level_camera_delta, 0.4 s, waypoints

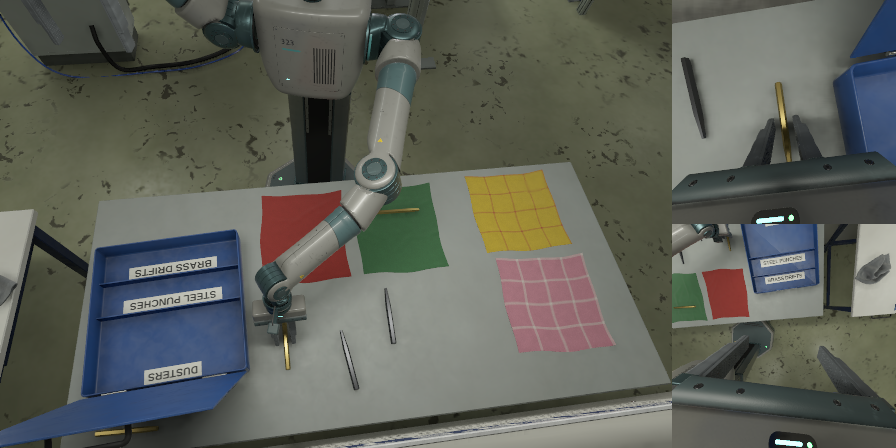R -442 555 665, 0 100 0, -99 0 11, 128. L -97 1146 228, 4 95 -30, -99 0 -14, 33. Base. Camera 2045, 3 89 45, 100 -4 0

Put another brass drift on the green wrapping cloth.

R500500500500500500500 L499501500500500500497
